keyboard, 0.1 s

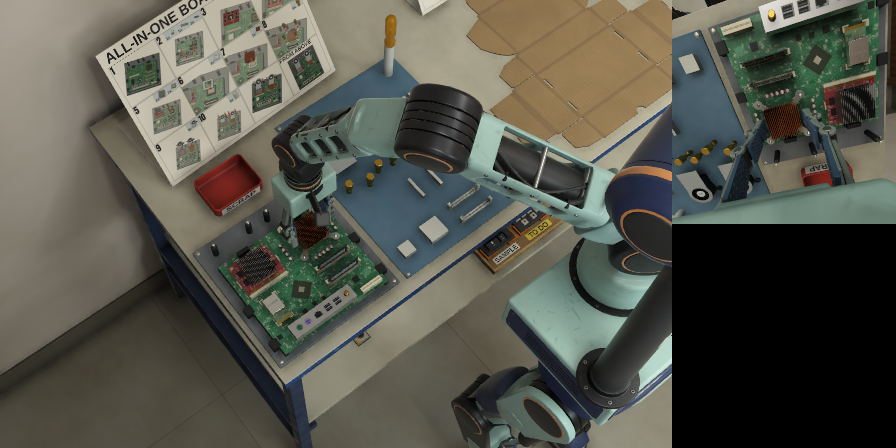R -76 1463 767, 0 100 1, -79 0 -61, 62. Base. Camera 1521, -2 88 47, 100 2 0

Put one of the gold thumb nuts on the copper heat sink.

> d4 r8 w5
